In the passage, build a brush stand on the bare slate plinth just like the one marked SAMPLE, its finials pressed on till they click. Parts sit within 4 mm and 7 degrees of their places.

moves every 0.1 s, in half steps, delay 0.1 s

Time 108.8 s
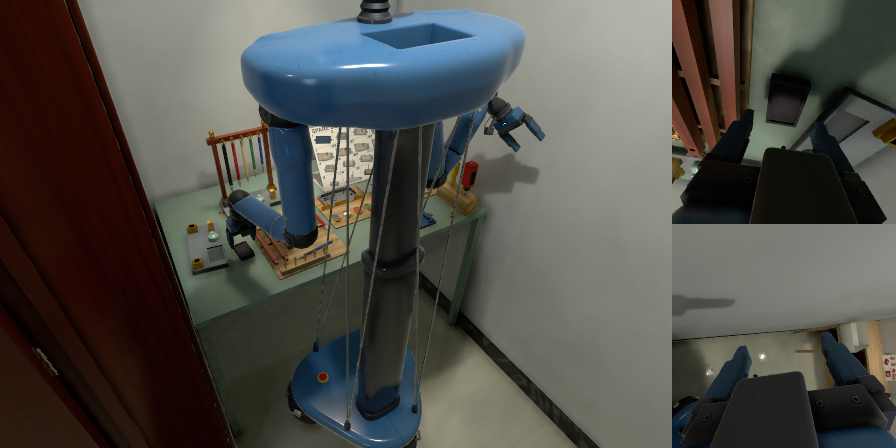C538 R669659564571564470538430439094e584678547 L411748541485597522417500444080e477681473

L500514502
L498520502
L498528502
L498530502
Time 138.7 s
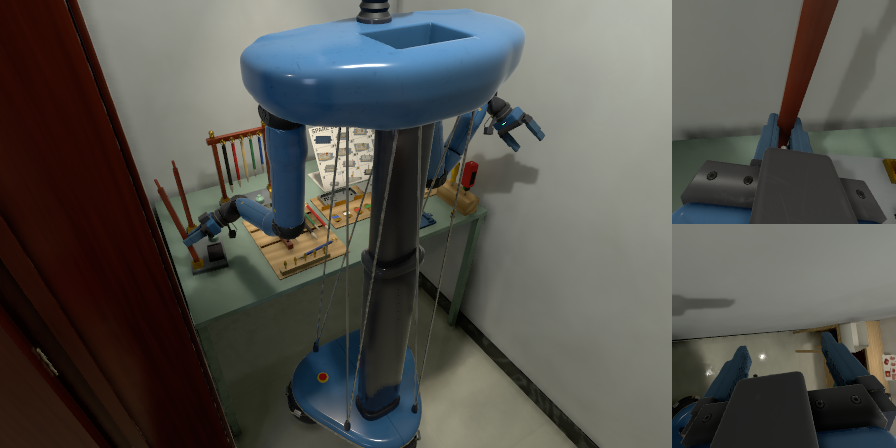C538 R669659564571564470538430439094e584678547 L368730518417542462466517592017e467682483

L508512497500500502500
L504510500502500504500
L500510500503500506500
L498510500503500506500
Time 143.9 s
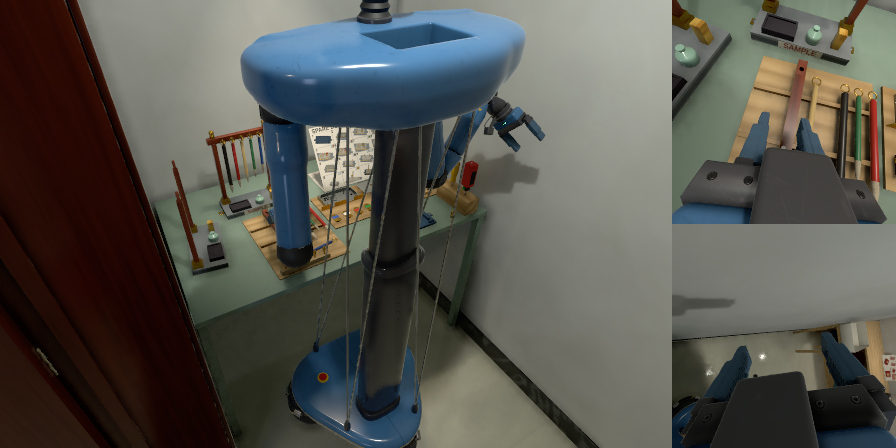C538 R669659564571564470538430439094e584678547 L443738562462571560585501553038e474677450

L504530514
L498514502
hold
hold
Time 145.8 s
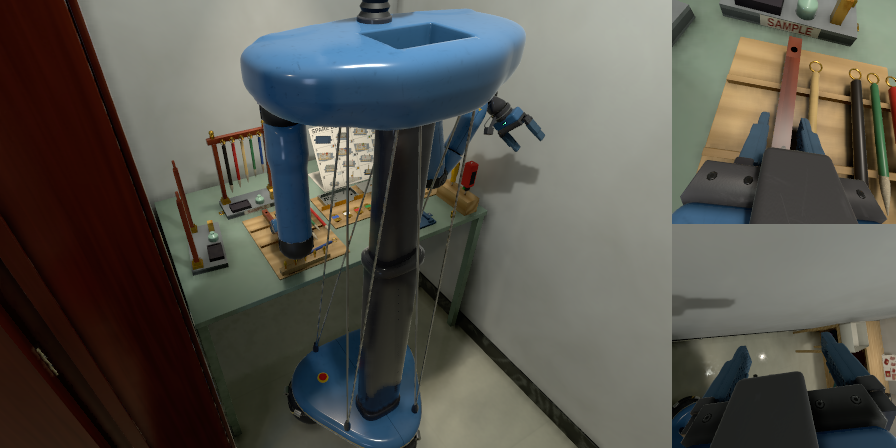C538 R669659564571564470538430439094e584678547 L441753568465571561586500550038e474680459

hold
hold
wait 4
L500498500
L500492500
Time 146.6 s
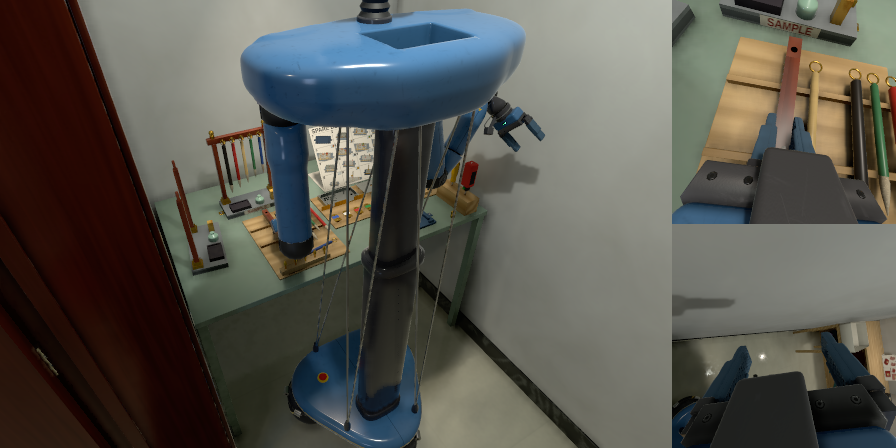C538 R669659564571564470538430439094e584678547 L441753568465571561586500550021e474680459

L500482500
L500468500
L498450500500500502500
L484430500496498502500
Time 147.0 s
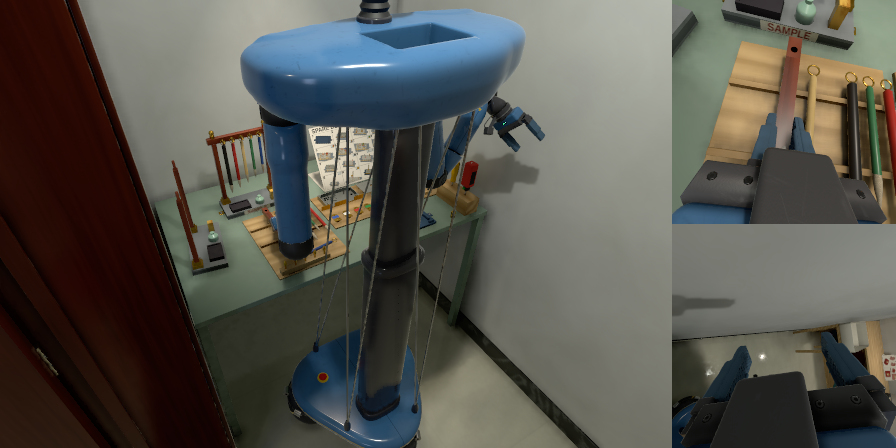C538 R669659564571564470538430439094e584678547 L441748568465571561586500550021e474679457

L468414498490496505500
L453414493485496506500
L440418488480496504500
L436422483478498504500
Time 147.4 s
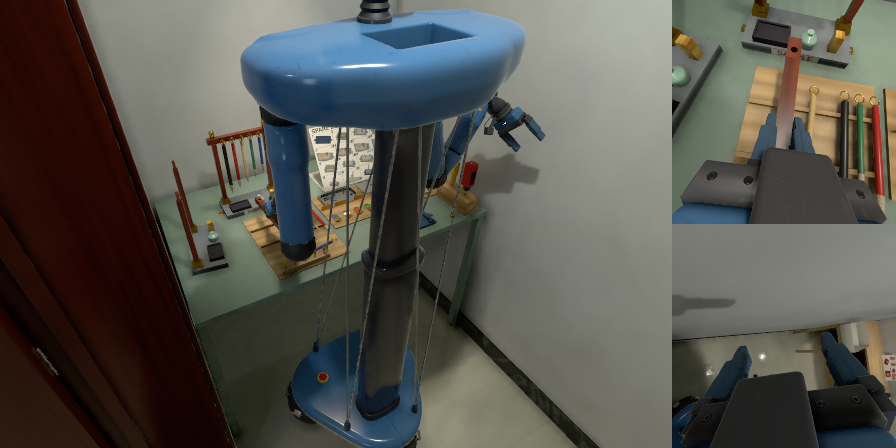C538 R669659564571564470538430439094e584678547 L433730566461575554585507552021e477680459

L435424479478502502500
L437424475480506498500
L441420474484510498500
L445418474490516497500
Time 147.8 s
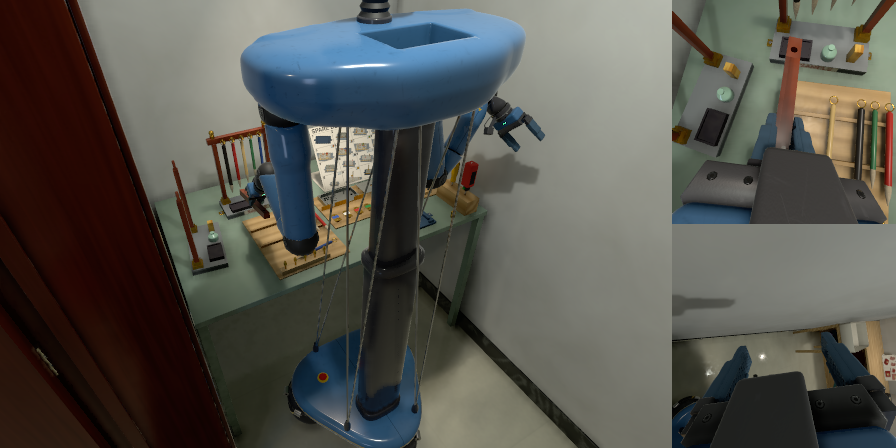C538 R669659564571564470538430439094e584678547 L420713561463582543587514547021e477681468

L449414473494520497500
L453412477500524500500
L454410483508528503500
L451408489515528506500
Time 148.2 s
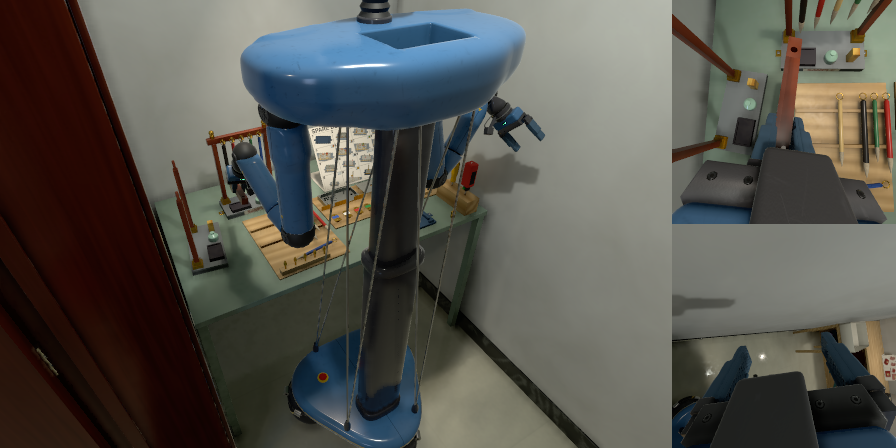C538 R669659564571564470538430439094e584678547 L409694556472584547594514531021e472682477

L447410494517526508500
L441416492519520508500
L433422491521512506500
L422434484518502502500
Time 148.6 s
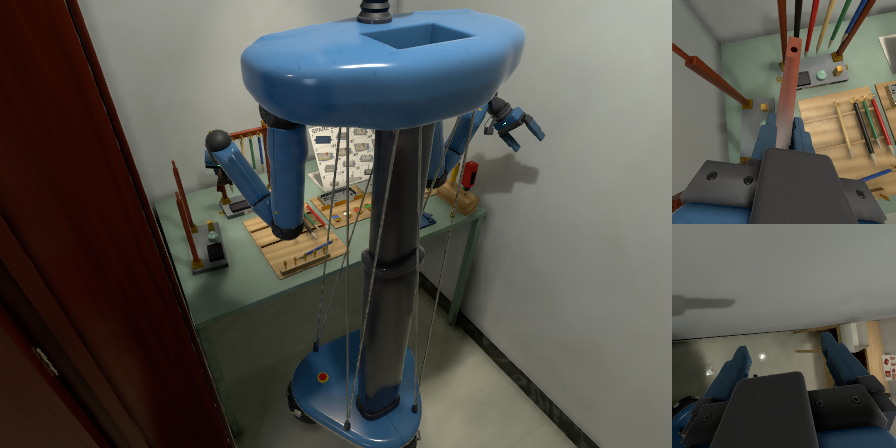C538 R669659564571564470538430439094e584678547 L397675554477575562597516516021e461681484

L415448477514494496500
L412462469511488493500
L409474460509482487500
L412490451504476483500
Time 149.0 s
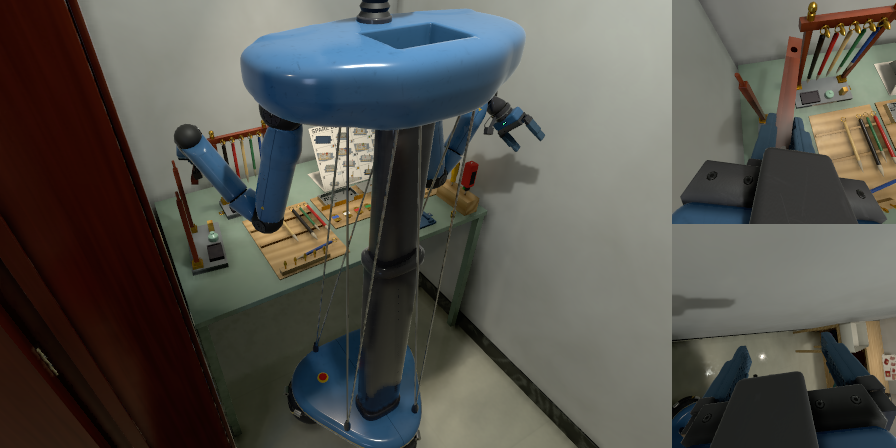C538 R669659564571564470538430439094e584678547 L378665549477569569597510523021e445678487

L422504450500476484500
L454522469499484490500
L485532490500494496500
L500522500
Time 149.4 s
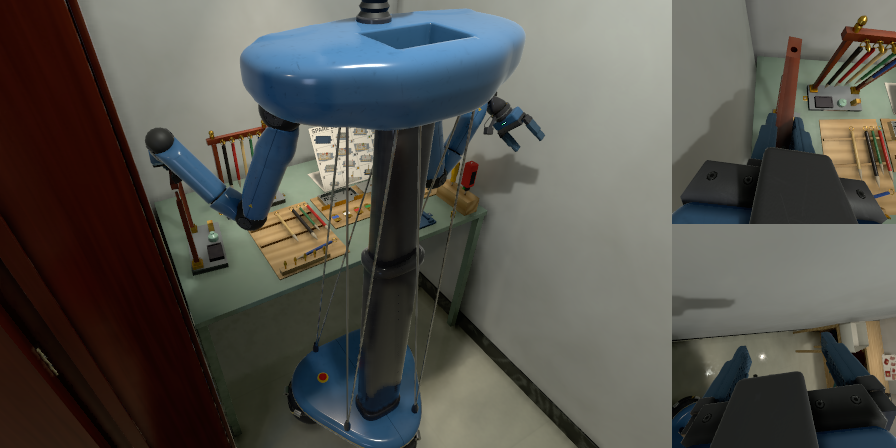C538 R668658564571564470538430439094e584678547 L364667540475571566593500536021e440676486

hold
hold
hold
L500506500
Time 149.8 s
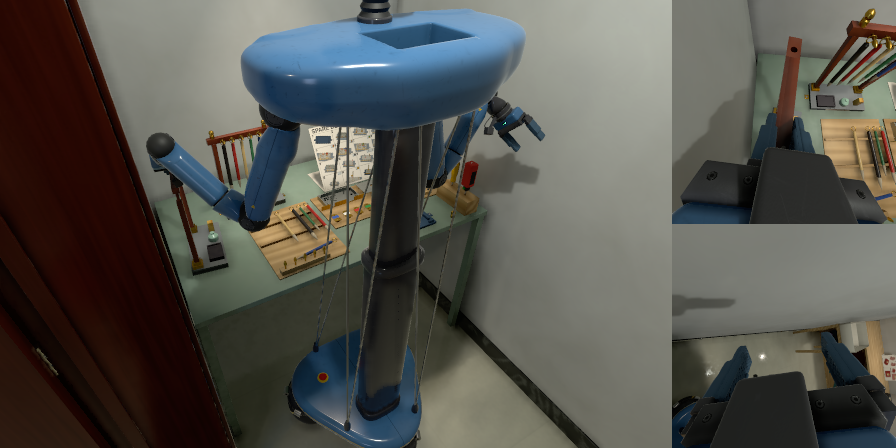C538 R669659564571564470538430439094e584678547 L365669541475571566593500536021e441676486

L500510500
L500510500
L500508500
L500508500
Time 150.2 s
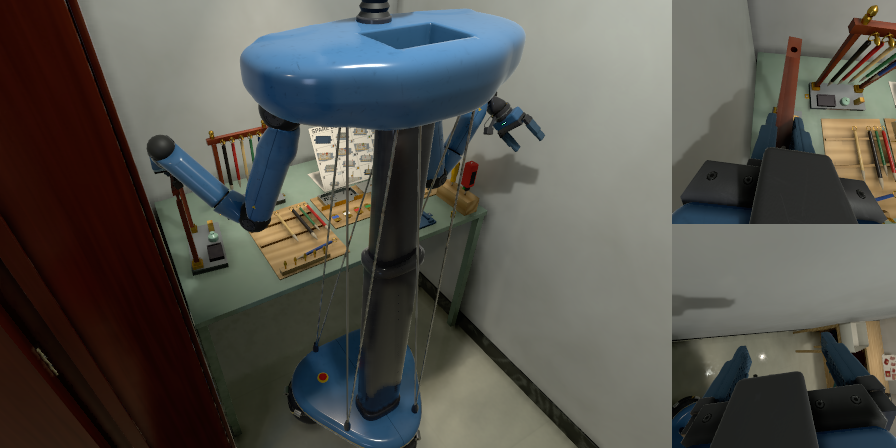C538 R668659564571564470538430439094e584678547 L364671541475571566593500536021e442677486

L500508500
hold
L500502498
hold
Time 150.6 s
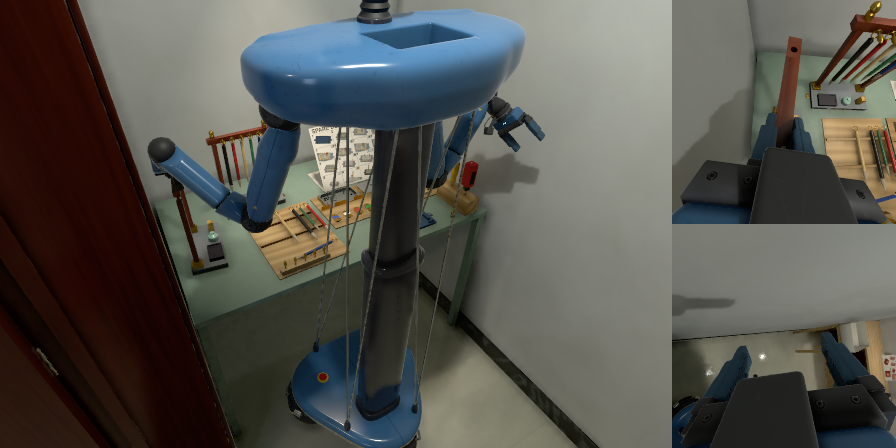C538 R669659564571564470538430439094e584678547 L364673541475571566593500536021e443677485

hold
L502508500
L502516500
L500520500
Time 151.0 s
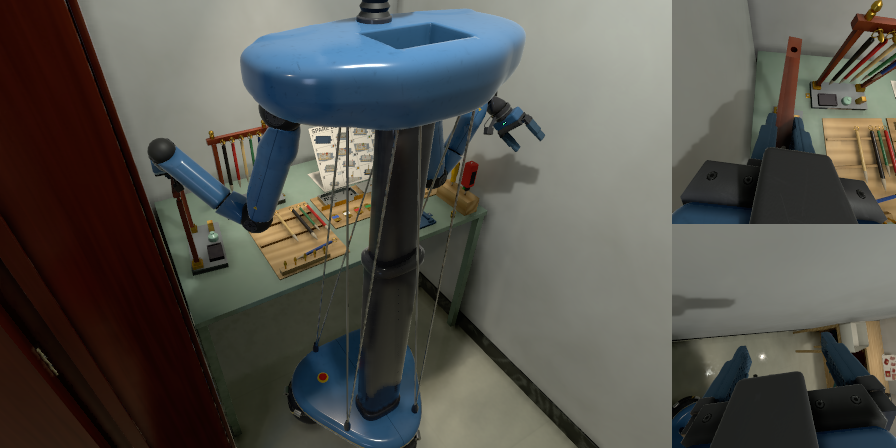C538 R669659564571564470538430439094e584678547 L365674541475571566593500536021e444677485

L500522500
L500520500
L500516500
L502510500
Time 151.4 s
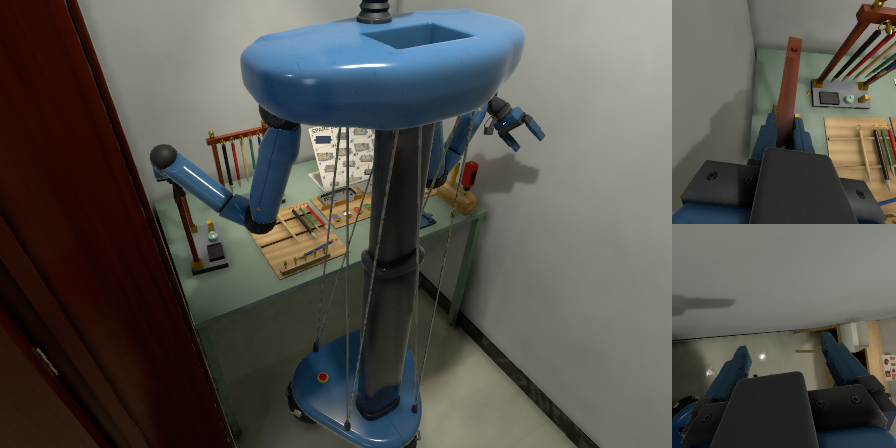C538 R669659564571564470538430439094e584678547 L364679541475571566593500536021e446678485

hold
hold
hold
R500500500500500500460 L498502500500502500540
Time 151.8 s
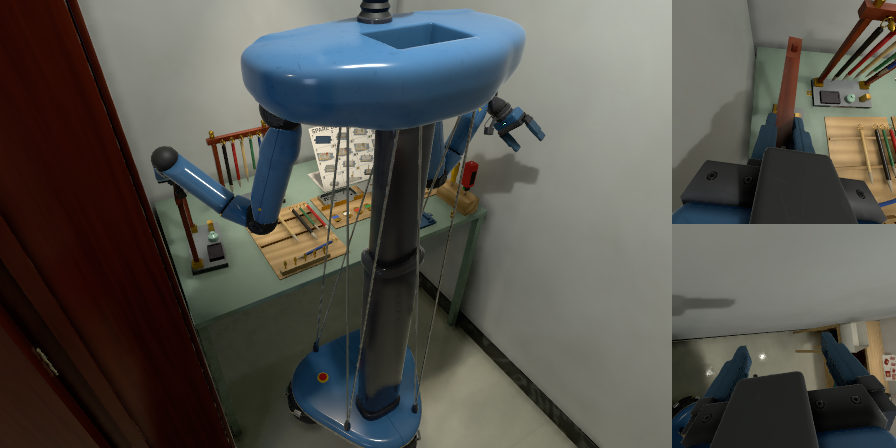C538 R669659564571564470538430439094e584678547 L365680541474571566593500536021e446678485

R500500500500500500460 L498502500500502500540
R500498500500500500460 L500502500500500498540
R498498500 L500502500500500498540
L500502500500500500540
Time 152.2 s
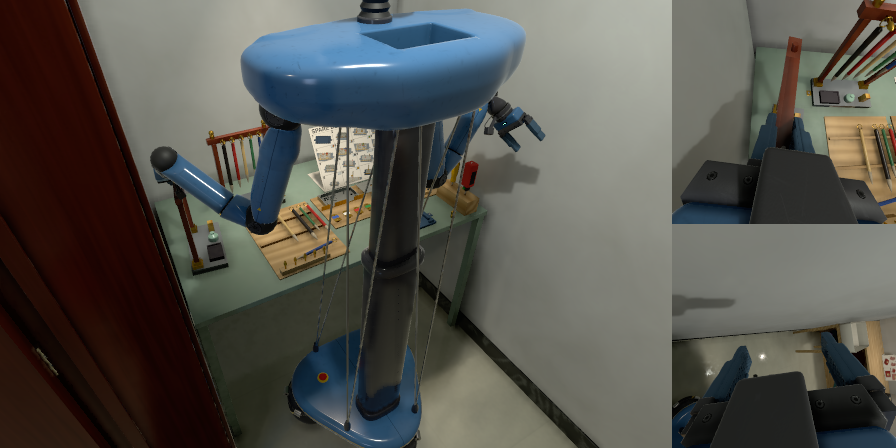C538 R669659564571564470538430439089e584678547 L365680541475571566594500535021e446678485

R500500500500500500464 L500502500500500500540
L500502500500500500540
L498500500500500500535
hold
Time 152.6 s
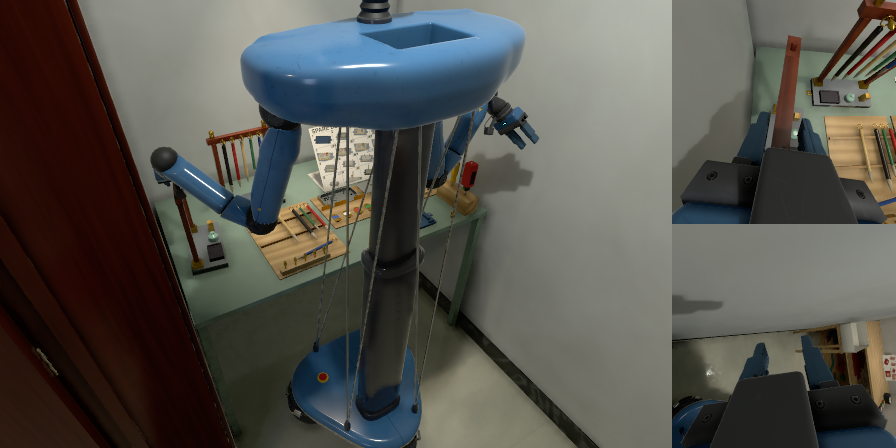C538 R669659564571564470538430439045e584678547 L364680541475571566594500535056e446678485

hold
R504504496498500500500 L502498498
R526528481486496500500 L502488496
R547558467474490501500 L503476492
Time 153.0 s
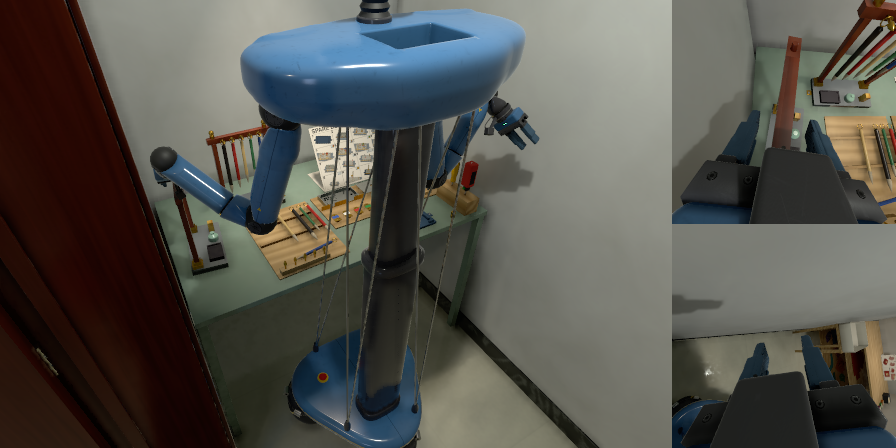C538 R671661562571563468538427443045e583679545 L365679540475571566594500535062e446678485

R540578478477484507500 L506464485
R522586498483476514500 L512456483500500502500
R500582516494474521500 L535456488493500509500
R481576528501476526500 L562462495486500516500
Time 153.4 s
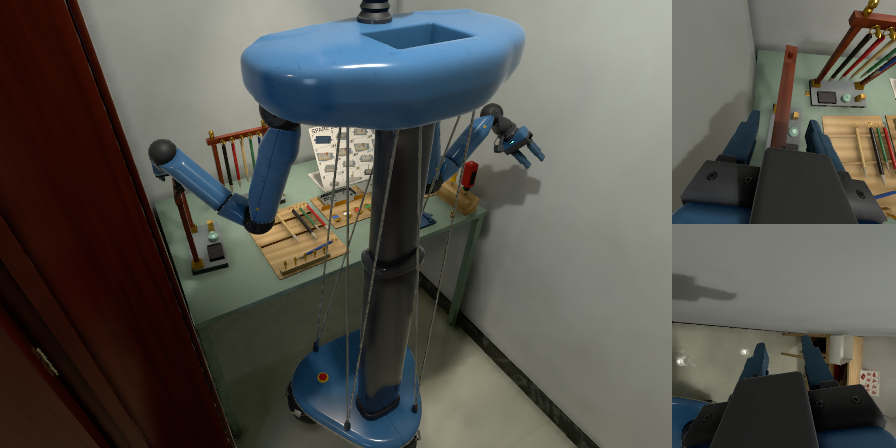C538 R676679561569566471553426460045e578680540 L368670537473571565593504535062e445678484

R469570534505478528500 L579484509483502514500
R462566534507478527500 L589508522485506508500
R455558533507478529500 L588530529484510498500
R449554532507480529500 L582546531485514490500
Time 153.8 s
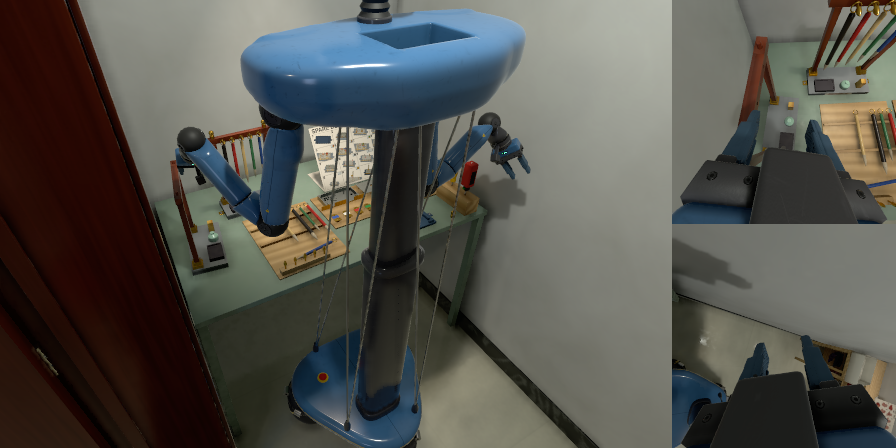C538 R669692567560578483571438466045e575681538 L385670540469576557594514532062e454680484

R445550528505482530500 L578552532489516487500
R440548525503482530500 L580550532493518489500
R438548523503480530500 L580548534499514492500
R438550521503480532500 L580546534509506493500
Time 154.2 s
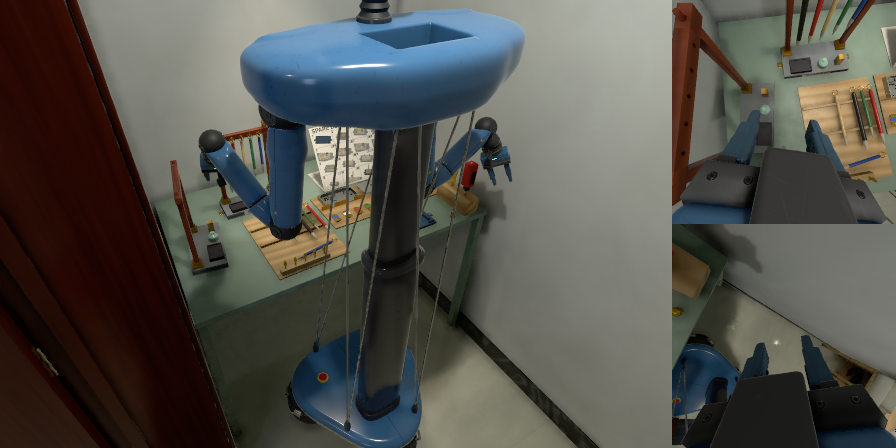C538 R655705574540592494589460478045e571681535 L405682548483582554598508519062e468682480

R438550519503480532500 L581548527515500490500
R435550517503480530500 L579552522517494486500
R435550517505478528500 L576556514518486482500
R435552517505478528500 L569556507516484480500
